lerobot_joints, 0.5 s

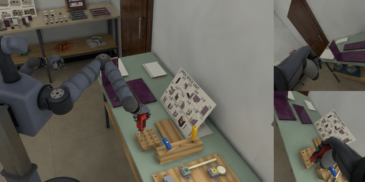R joints 98 10 101 126 -57 -96 -122, 298 -539 1087, 1 0 -100, 97 -25 1, 27, tips 15 26 123, 23 62 124, 1 74 126, -12 72 121, -28 66 109. L joints 39 22 -40 136 10 -92 47, 498 51 1182, 43 -22 -87, -87 14 -47, 0, tips 21 -44 80, 17 -48 124, 6 -43 74, -10 -40 66, -22 -39 60. Torso joints 818. Base. Camera -646 -841 2086, 74 25 -63, 32 -95 1
{"right_j1.pos": 97.6, "right_j2.pos": 9.8, "right_j3.pos": 100.9, "right_j4.pos": 125.5, "right_j5.pos": -57.2, "right_j6.pos": -95.6, "right_j7.pos": -122.5, "right_grip.pos": 28, "right_thumb_x.pos": 15.1, "right_thumb_y.pos": 26.0, "right_thumb_z.pos": 123.4, "right_index_x.pos": 23.1, "right_index_y.pos": 62.3, "right_index_z.pos": 123.7, "right_middle_x.pos": 0.9, "right_middle_y.pos": 74.2, "right_middle_z.pos": 125.7, "right_ring_x.pos": -12.3, "right_ring_y.pos": 71.8, "right_ring_z.pos": 120.8, "right_little_x.pos": -27.9, "right_little_y.pos": 65.8, "right_little_z.pos": 109.5, "left_j1.pos": 38.5, "left_j2.pos": 22.2, "left_j3.pos": -40.0, "left_j4.pos": 136.2, "left_j5.pos": 9.6, "left_j6.pos": -91.9, "left_j7.pos": 47.1, "left_grip.pos": 0, "left_thumb_x.pos": 21.1, "left_thumb_y.pos": -43.8, "left_thumb_z.pos": 80.3, "left_index_x.pos": 17.1, "left_index_y.pos": -48.1, "left_index_z.pos": 124.5, "left_middle_x.pos": 6.2, "left_middle_y.pos": -43.5, "left_middle_z.pos": 74.2, "left_ring_x.pos": -9.9, "left_ring_y.pos": -40.2, "left_ring_z.pos": 66.3, "left_little_x.pos": -22.1, "left_little_y.pos": -38.9, "left_little_z.pos": 59.7, "t1.pos": 817.8, "forward.pos": 0.0, "left.pos": 0.0, "turn_left.pos": 0.0}

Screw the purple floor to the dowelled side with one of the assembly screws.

{"right_j1.pos": 97.8, "right_j2.pos": 10.0, "right_j3.pos": 100.3, "right_j4.pos": 124.9, "right_j5.pos": -57.7, "right_j6.pos": -95.6, "right_j7.pos": -121.9, "right_grip.pos": 12, "right_thumb_x.pos": 18.9, "right_thumb_y.pos": 69.9, "right_thumb_z.pos": 101.4, "right_index_x.pos": 19.9, "right_index_y.pos": 45.0, "right_index_z.pos": 116.7, "right_middle_x.pos": 4.8, "right_middle_y.pos": 48.9, "right_middle_z.pos": 115.3, "right_ring_x.pos": -10.1, "right_ring_y.pos": 60.4, "right_ring_z.pos": 117.1, "right_little_x.pos": -27.7, "right_little_y.pos": 65.5, "right_little_z.pos": 109.4, "left_j1.pos": 38.7, "left_j2.pos": 22.1, "left_j3.pos": -40.1, "left_j4.pos": 136.1, "left_j5.pos": 9.6, "left_j6.pos": -92.0, "left_j7.pos": 47.1, "left_grip.pos": 0, "left_thumb_x.pos": 21.1, "left_thumb_y.pos": -43.9, "left_thumb_z.pos": 80.0, "left_index_x.pos": 16.7, "left_index_y.pos": -48.9, "left_index_z.pos": 124.9, "left_middle_x.pos": 5.8, "left_middle_y.pos": -43.2, "left_middle_z.pos": 73.9, "left_ring_x.pos": -9.8, "left_ring_y.pos": -40.0, "left_ring_z.pos": 66.8, "left_little_x.pos": -21.9, "left_little_y.pos": -38.9, "left_little_z.pos": 60.2, "t1.pos": 817.6, "forward.pos": 0.0, "left.pos": 0.0, "turn_left.pos": 0.0}
